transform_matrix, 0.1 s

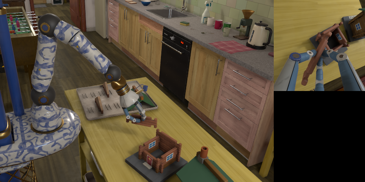R 450 -257 186, 44 -29 -85, -65 -76 -8, 15, tips 0 -18 147, 13 8 145, -12 7 146. Base. Camera -30 -1207 900, 38 79 -47, 91 -41 4
matrix: 0.620 -0.651 0.438 0.450 -0.588 -0.755 -0.290 -0.257 0.520 -0.078 -0.851 0.186; gripper: 0.015; thumb: 0.000 -0.018 0.147; index: 0.013 0.008 0.145; middle: -0.012 0.007 0.146
base: 0.000 0.000 0.000

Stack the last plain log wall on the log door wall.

matrix: 0.512 -0.767 0.387 0.447 -0.680 -0.637 -0.363 -0.299 0.525 -0.077 -0.848 0.182; gripper: 0.000; thumb: 0.000 -0.013 0.145; index: 0.014 0.004 0.144; middle: -0.012 0.004 0.145
